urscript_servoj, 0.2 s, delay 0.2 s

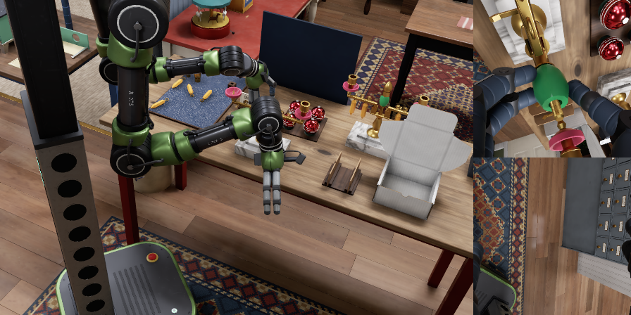R joints 21 -12 128 0 -103 100, 344 -413 260, -17 -61 -77, -51 -62 60, 126, tips 0 -75 146, 12 74 147, -12 74 147. L joints -26 0 102 -36 -56 -117, 565 51 210, 35 -15 -92, 87 41 27, 25, tips 0 21 145, 12 -22 146, -12 -19 146. Torso joints 773. Base. Camera -175 -1187 1221, 34 67 -66, 91 -42 5
servoj([0.3583, -0.2180, 2.2262, 0.0036, -1.7967, 1.7394]) # right
rq_move(0) # right
set_thumb([0.000, -0.075, 0.146]) # right
set_index([0.012, 0.074, 0.147]) # right
set_middle([-0.012, 0.074, 0.147]) # right
servoj([-0.4467, -0.0013, 1.7798, -0.6355, -0.9729, -2.0499]) # left
rq_move(204) # left
set_thumb([0.000, 0.021, 0.145]) # left
set_index([0.012, -0.022, 0.146]) # left
set_middle([-0.012, -0.019, 0.146]) # left
set_torso([0.773])
set_base([0.000, 0.000, 0.0000])

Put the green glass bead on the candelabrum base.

servoj([-0.4471, -0.0010, 1.7808, -0.6355, -0.9745, -2.0505]) # left
rq_move(197) # left
set_thumb([0.000, 0.024, 0.145]) # left
set_index([0.012, -0.025, 0.146]) # left
set_middle([-0.012, -0.022, 0.146]) # left
